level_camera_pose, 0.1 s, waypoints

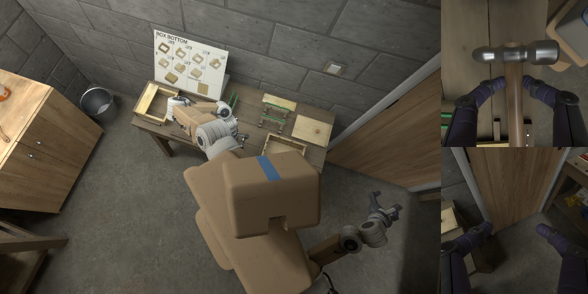R 644 1012 106, 64 57 51, 62 0 -78, 59, tips 0 -38 146, 0 38 147. L 67 1282 449, 17 98 -6, -28 -1 -96, 17, tips 0 17 145, 0 -17 146. Base. Camera 1385, -1 95 31, 100 1 0
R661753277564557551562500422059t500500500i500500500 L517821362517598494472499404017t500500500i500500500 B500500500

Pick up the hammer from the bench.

L518820364517599498487500401003t500473486i500539477 B500499500
